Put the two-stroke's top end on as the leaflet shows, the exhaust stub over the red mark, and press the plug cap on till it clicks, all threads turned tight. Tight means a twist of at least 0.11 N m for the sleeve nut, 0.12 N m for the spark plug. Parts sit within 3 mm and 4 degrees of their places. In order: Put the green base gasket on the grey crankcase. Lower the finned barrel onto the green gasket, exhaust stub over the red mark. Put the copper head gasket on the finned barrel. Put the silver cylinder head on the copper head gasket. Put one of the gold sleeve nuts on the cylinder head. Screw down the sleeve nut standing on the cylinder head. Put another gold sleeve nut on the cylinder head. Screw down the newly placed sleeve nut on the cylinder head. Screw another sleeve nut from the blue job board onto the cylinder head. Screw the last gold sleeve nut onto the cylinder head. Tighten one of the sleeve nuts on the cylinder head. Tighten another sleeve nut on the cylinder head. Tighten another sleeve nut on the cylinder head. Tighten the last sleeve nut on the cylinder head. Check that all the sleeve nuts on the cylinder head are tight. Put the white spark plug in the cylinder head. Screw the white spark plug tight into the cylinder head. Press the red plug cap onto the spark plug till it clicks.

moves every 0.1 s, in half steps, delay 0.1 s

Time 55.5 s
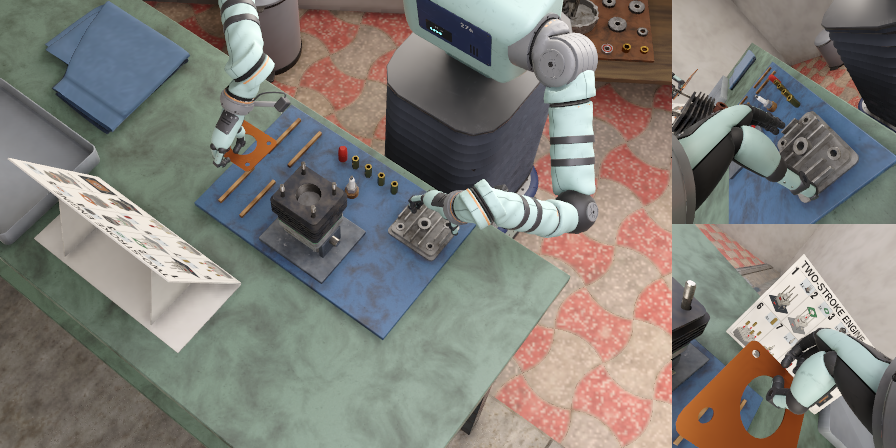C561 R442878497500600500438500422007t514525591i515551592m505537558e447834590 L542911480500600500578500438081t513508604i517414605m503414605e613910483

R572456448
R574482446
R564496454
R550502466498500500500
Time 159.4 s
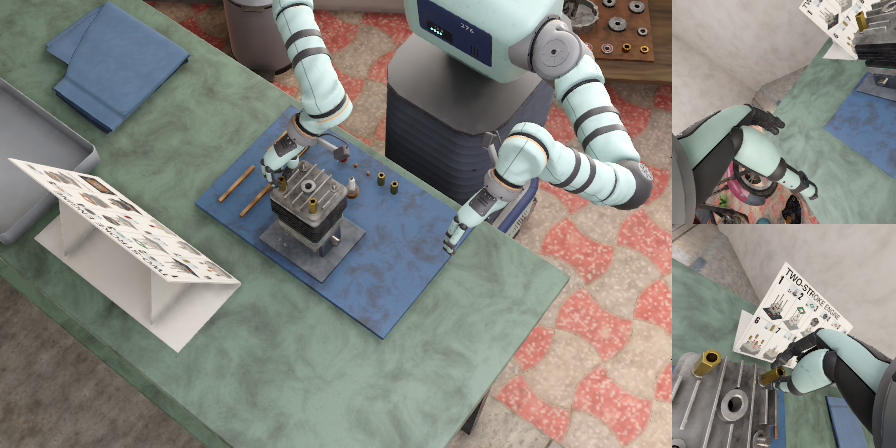C561 R467872479498600499407498463000t507531605i520548605m506537558e473825563 L551862445500600500575500566081t513507604i517414605m503414605e625863471

Rt508510497
Ri497490496
Rt507511496
hold
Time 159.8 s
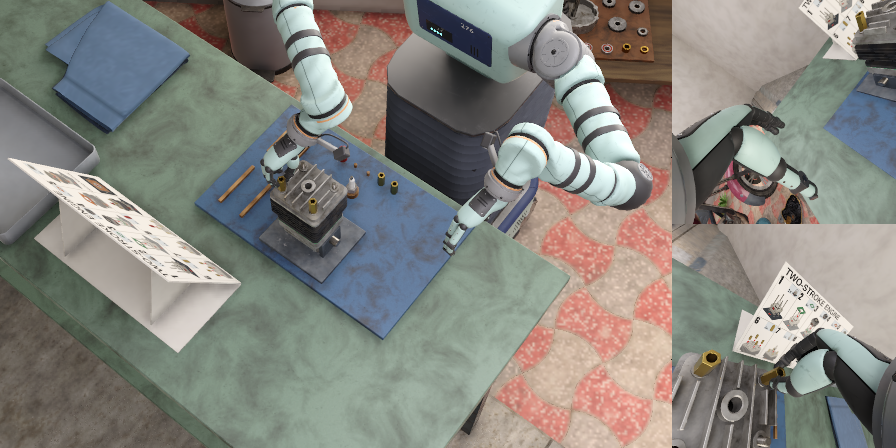C561 R467872479498600499407498463002t511529605i514550605m506537558e473825563 L550862445500600500575500566081t513507604i517414605m503414605e625863471

Rt502502499i500499499
Rt501499499i500502499
Rt501497499i500503499
Rt498498499i501501499
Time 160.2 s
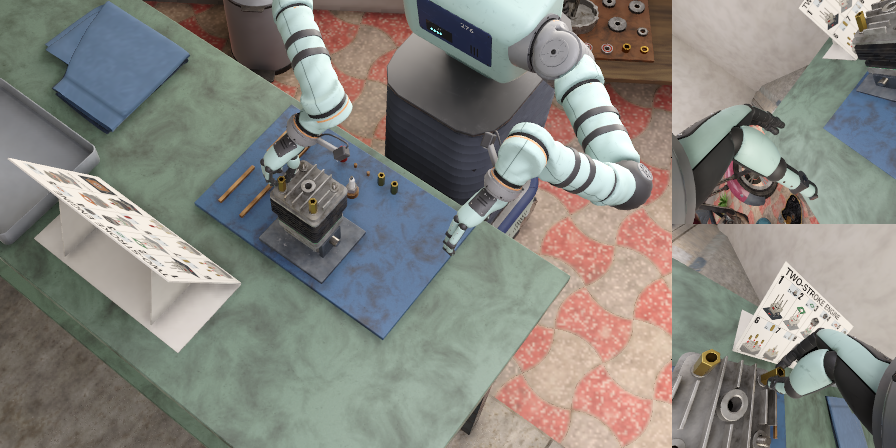C561 R467872479498600499407498463004t513528605i513552605m506537558e473825563 L550862445500600500575500566081t513507604i517414605m503414605e625863471

Rt494500500i505499500
Rt491503500i508497500
Rt491505500i508495500
Rt496506500i504494500
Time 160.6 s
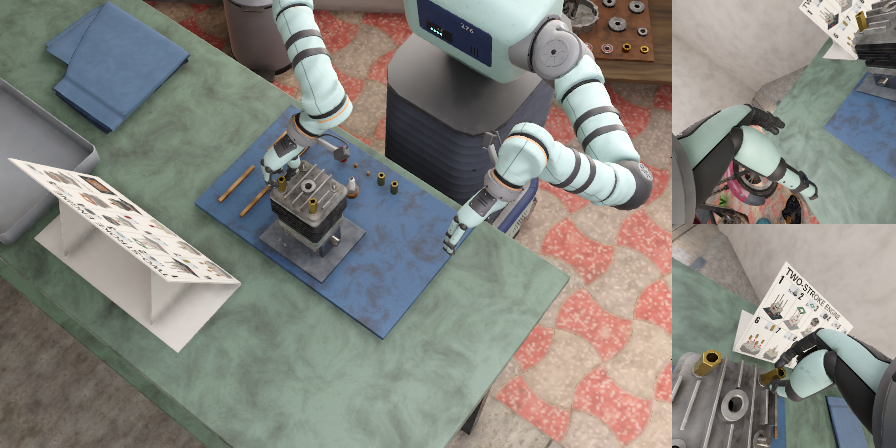C561 R467872479498600499407498463004t506527604i520552605m506537558e473825563 L550862445500600500575500566081t513507604i517414605m503414605e625863471

Rt502508499i499493499
Rt507510499i496491498
Rt508510498i495490497
Rt509507499i496492498
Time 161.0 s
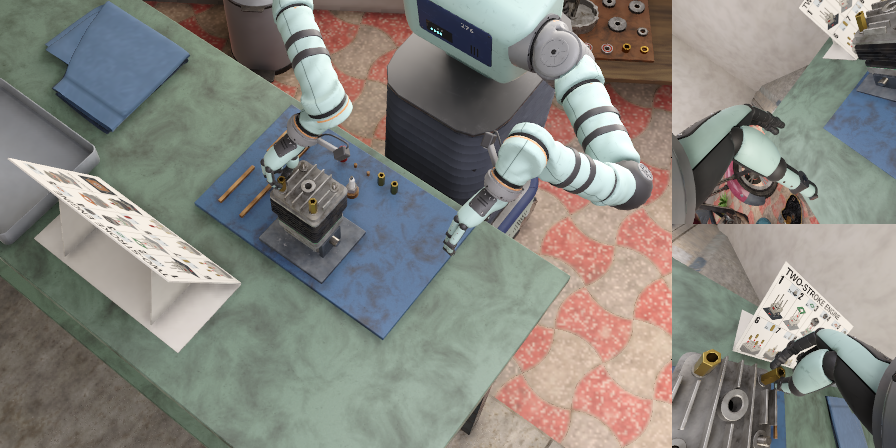C561 R467872479498600499407498463000t505532604i521547605m506537558e473825563 L551862445500600500575500566081t513507604i517414605m503414605e625863471

Ri497492497
Rt509508498
Rt508509497i497491496
Rt508509497
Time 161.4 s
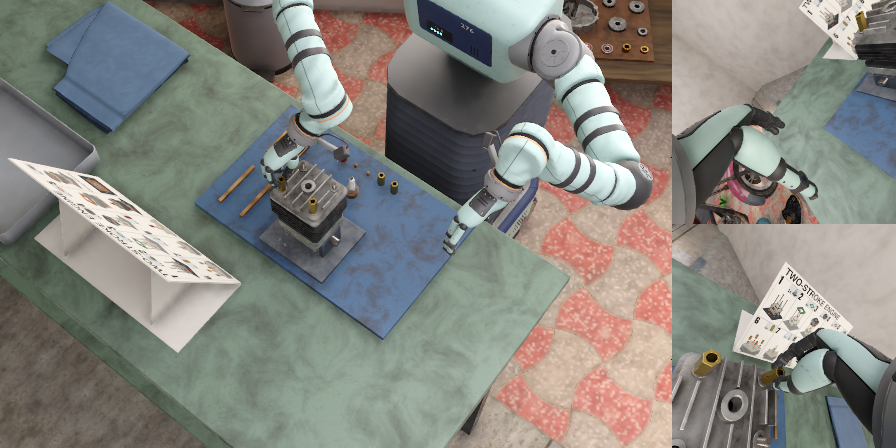C561 R467872479498600499407498463000t507531605i519549606m506537558e473825563 L551862445500600500575500566081t513507604i517414605m503414605e625863471

Rt508510496
Ri498489496
hold
hold
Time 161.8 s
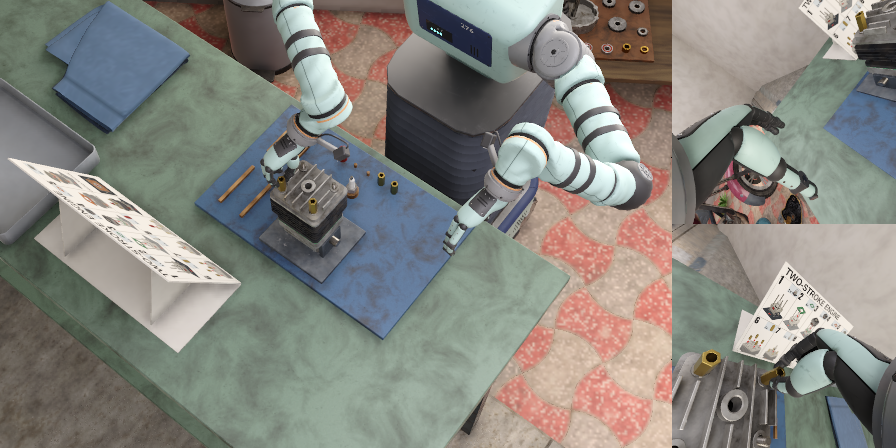C561 R467872479498600499407498463002t511529605i514550606m506537558e473825563 L550862445500600500575500566081t513507604i517414605m503414605e625863471

Rt502500499i500500499
Rt502497499i500503499
Rt500498499
Rt496499499i504501499
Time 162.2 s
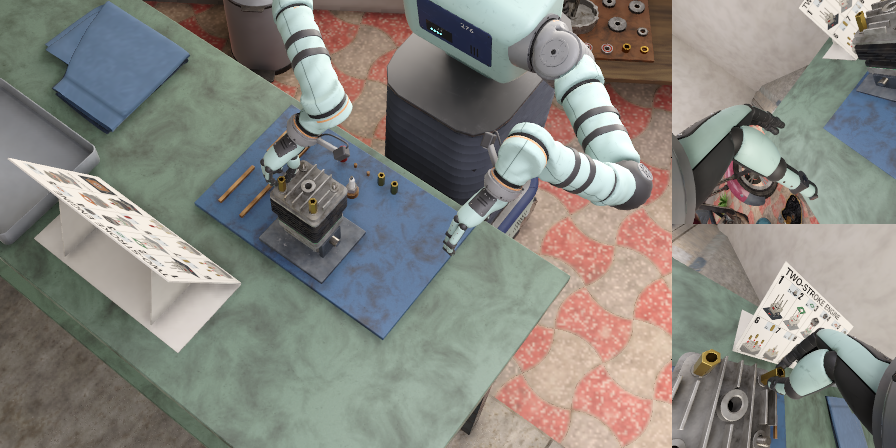C561 R467872479498600499407498463005t513527604i513552605m506537558e473825563 L550862445500600500575500566081t513507604i517414605m503414605e625863471

Rt492502500i508498500
Rt490504500i509496500
Rt494505500i506495500
Rt500507500i501493499
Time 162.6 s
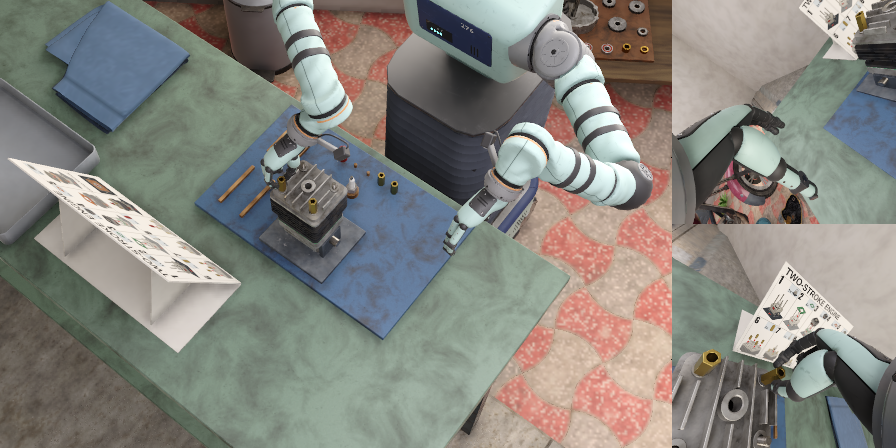C561 R467872479498600499407498463003t505528604i522551605m506537558e473825563 L551862445500600500575500566081t513507604i517414605m503414605e625863471

Rt505509499i496491498
Rt508510498i495490497
Rt509507499i496492498
Ri497493498
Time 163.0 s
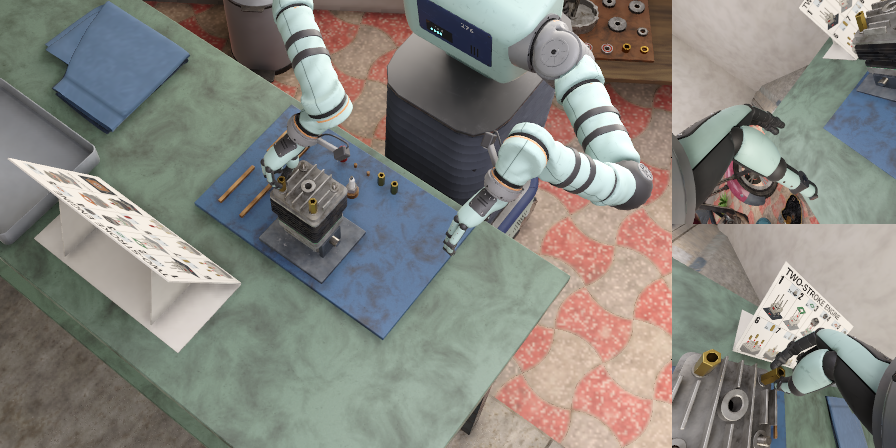C561 R467872479498600499407498463000t505532604i521547605m506537558e473825563 L551862445500600500575500566081t513507604i517414605m503414605e625863471

Ri497492497
Rt508508497
Rt508509497i497491496
hold
